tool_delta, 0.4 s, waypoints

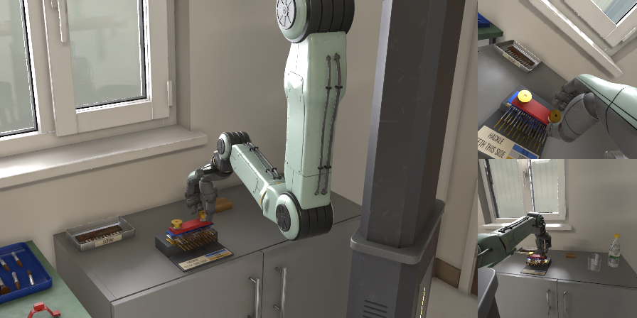R -88 748 1506, 0 100 0, -57 0 82, 40, tips 19 27 148, 31 85 150, 8 86 150, -14 48 79. Base. Camera 1653, 1 36 93, 100 -2 0

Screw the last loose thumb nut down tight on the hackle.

R516528501500500500493t501501501i500499500m500500500r500500500 B500500500
